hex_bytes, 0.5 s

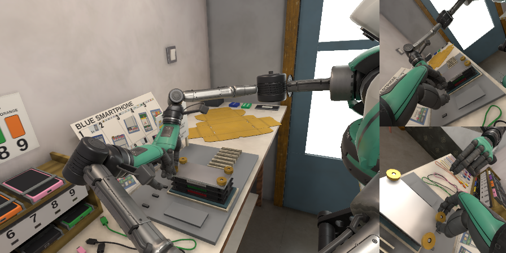R -86 388 608, 0 100 0, -34 0 -94, 21, tips 13 29 124, 24 64 125, 6 64 125, -10 40 63, -21 39 57. L -97 327 462, 16 94 31, -46 35 -82, 17, tips 15 -31 125, 23 -63 125, 6 -63 125, -10 -41 66, -21 -39 59. Base. Camera 494, -3 38 92, 100 9 0

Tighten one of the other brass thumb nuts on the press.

8058057F8800802A07F4381C8747BE7FD7CF7EA8037CA7E68028057DB7F98067E0800800800800800800D27800800800800800800800800800800800800800800800800800800
